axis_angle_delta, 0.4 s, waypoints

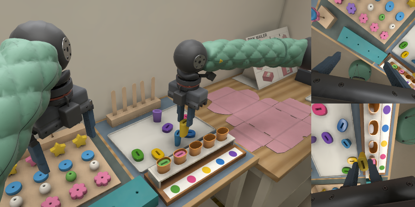R 752 -211 173, 1 0 -100, -97 22 -1, 25. L 858 125 273, 0 0 -100, 0 -100 0, 110. Camera 519 324 601, 45 -71 -54, -85 -53 -1

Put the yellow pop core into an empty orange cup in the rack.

right position: -4.2 -0.7 -1.5; rotation: 0.01 0.03 -1.00 10.5; gripper: 2.0
left position: 0.0 0.0 0.0; rotation: -0.48 -0.87 0.15 0.1
